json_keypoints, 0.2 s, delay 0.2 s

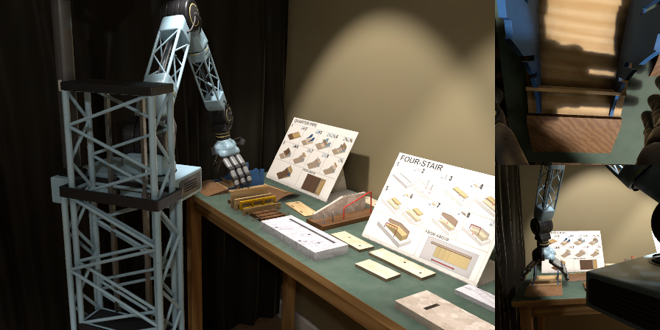R 685 14 887, 11 -11 -99, -58 -82 3, 152, tips 0 -115 159, 30 112 164, 0 112 163, -30 112 163. Camera -1328 -897 1505, 90 37 -25, 38 -92 1
{"arm": {"points": [671.7, 27.6, 1005.2, 734.5, 84.6, 884.2, 634.9, -55.9, 889.0], "thumb": [0.0, -115.3, 159.5], "index": [30.3, 112.2, 163.6], "middle": [0.0, 112.4, 163.3], "ring": [-30.3, 112.4, 163.3]}}

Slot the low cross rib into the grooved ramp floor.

{"arm": {"points": [649.0, 13.3, 1066.5, 701.4, 82.2, 946.9, 639.7, -78.6, 951.2], "thumb": [0.0, -104.8, 168.0], "index": [30.3, 102.5, 170.1], "middle": [0.0, 103.0, 170.0], "ring": [-30.3, 103.2, 169.7]}}
